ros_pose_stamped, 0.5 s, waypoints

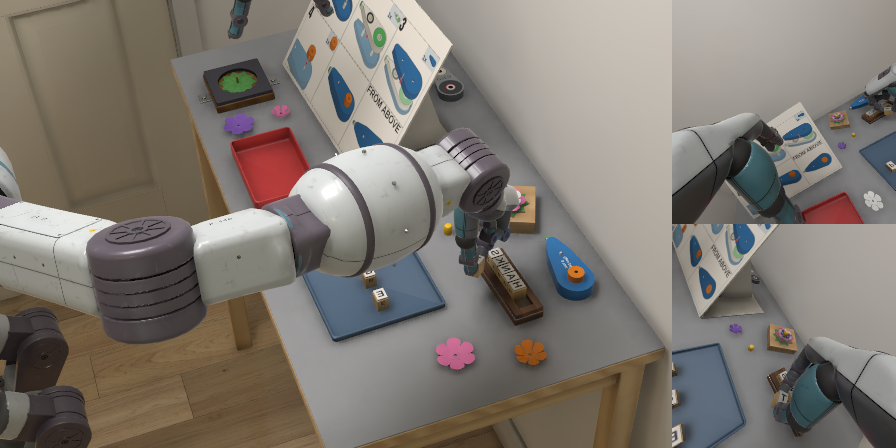R 803 -463 932, -14 -9 -99, 83 53 -16, 7, tips 21 38 153, 24 75 155, 9 55 79. L 655 -93 1175, 0 0 -100, -100 0 0, 119, tips 21 14 152, 30 -130 154, 6 -130 154. Camera 249 -1469 2117, 23 68 -70, 92 -38 -6
right_pose: {position: {x: 0.8033, y: -0.4630, z: 0.9319}, orientation: {x: -0.478, y: -0.875, z: 0.071, w: 0.040}}
right_gripper: {position: 0.0067}
right_thumb: {thumb_x: 0.0212, thumb_y: 0.0381, thumb_z: 0.1530}
right_index: {index_x: 0.0240, index_y: 0.0750, index_z: 0.1548}
right_middle: {middle_x: 0.0090, middle_y: 0.0554, middle_z: 0.0792}
left_pose: {position: {x: 0.6552, y: -0.0931, z: 1.1748}, orientation: {x: 0.708, y: -0.707, z: 0.000, w: 0.000}}
left_gripper: {position: 0.1190}
left_thumb: {thumb_x: 0.0215, thumb_y: 0.0136, thumb_z: 0.1519}
left_index: {index_x: 0.0299, index_y: -0.1297, index_z: 0.1536}
left_middle: {middle_x: 0.0058, middle_y: -0.1302, middle_z: 0.1545}

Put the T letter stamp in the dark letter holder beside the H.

right_pose: {position: {x: 0.8468, y: -0.5215, z: 0.9331}, orientation: {x: -0.713, y: -0.692, z: 0.086, w: 0.074}}
right_gripper: {position: 0.0000}
right_thumb: {thumb_x: 0.0225, thumb_y: 0.0515, thumb_z: 0.1491}
right_index: {index_x: 0.0260, index_y: 0.0617, index_z: 0.1507}
right_middle: {middle_x: 0.0090, middle_y: 0.0554, middle_z: 0.0791}
left_pose: {position: {x: 0.6554, y: -0.0929, z: 1.1748}, orientation: {x: 0.708, y: -0.706, z: 0.000, w: 0.000}}
